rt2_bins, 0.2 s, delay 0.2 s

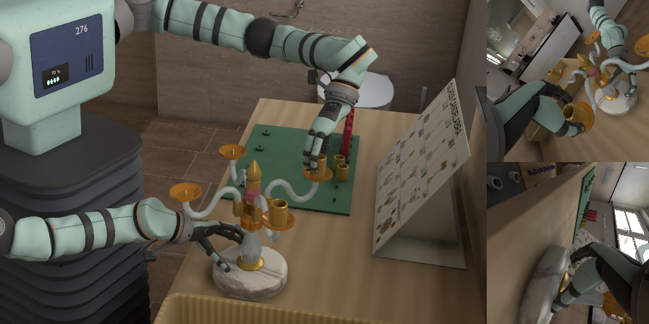R 468 35 36, 80 14 -59, -12 99 8, 80, tips 2 -6 103, 13 88 104, 3 85 105. L 585 139 248, -1 -2 -100, -10 99 -2, 44, tips 13 -11 105, 20 -67 105, 5 -68 106. Base. Camera 1036 -834 818, -47 74 -48, 84 55 2

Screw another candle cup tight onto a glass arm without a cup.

0 128 128 128 128 128 128 7 128 128 128 128 128 128 128 128 128 127 128 128 130 130 200 117 128 128 128 128 128 128 128 128 128 128 128 128
